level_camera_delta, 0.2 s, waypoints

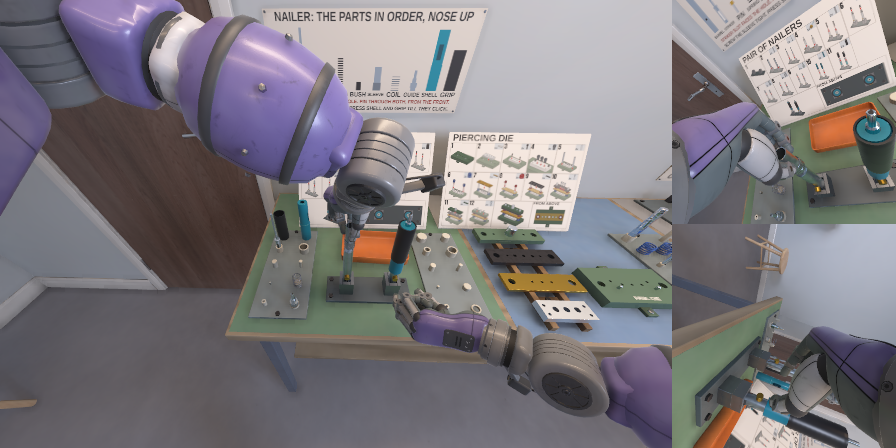R 146 410 236, -21 34 92, -97 0 -23, 18, tips 15 24 124, 15 70 126, 6 44 74, -10 40 66. L 27 305 316, 1 100 0, 28 0 -96, 11, tips 16 -35 124, 24 -61 125, 7 -60 125, -10 -43 55. Base. Head 10 42. Camera 1295, 0 67 74, 100 0 0

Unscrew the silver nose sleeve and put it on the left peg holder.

R499500500500500500499t500500500i500500500m500500500r500500500 L499492500499506500489t501489497i499507498m500505498r500500500 B500500500
